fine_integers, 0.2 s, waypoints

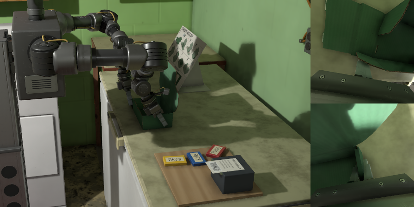R 561 -95 27, 51 -2 -86, -3 -100 0, 9. L 465 160 26, 15 -21 -97, -2 -98 21, 0. Base. Camera 43 -1754 870, 25 88 -40, 96 -27 1
56069,-9508,2731,30229,-445,8199,903,46454,15972,2606,29237,-11,2237,0,0,0,0

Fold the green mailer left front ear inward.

56045,-9506,2464,30212,-314,8379,767,49806,14798,2656,29230,-137,2208,0,-5,0,2
